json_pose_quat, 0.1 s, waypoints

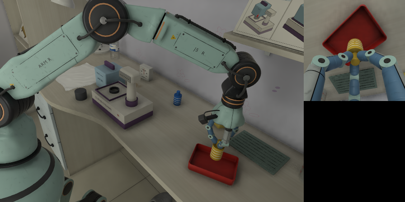R 240 -568 114, 0 1 -100, 94 33 0, 10, tips 0 -11 145, 12 7 146, -13 7 146. Base. Camera -313 -579 587, 76 35 -55, 44 -90 4
{"arm": {"position": [0.240, -0.568, 0.114], "rotation": [0.000, -0.579, -0.816, -0.003], "gripper": 0.010, "thumb": [0.000, -0.011, 0.145], "index": [0.012, 0.007, 0.146], "middle": [-0.013, 0.007, 0.146]}, "base": [0.000, 0.000, 0.000]}

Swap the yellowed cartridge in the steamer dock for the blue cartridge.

{"arm": {"position": [0.240, -0.568, 0.090], "rotation": [0.000, -0.579, -0.816, -0.002], "gripper": 0.000, "thumb": [0.000, 0.005, 0.136], "index": [-0.012, -0.004, 0.130], "middle": [0.010, -0.006, 0.131]}}
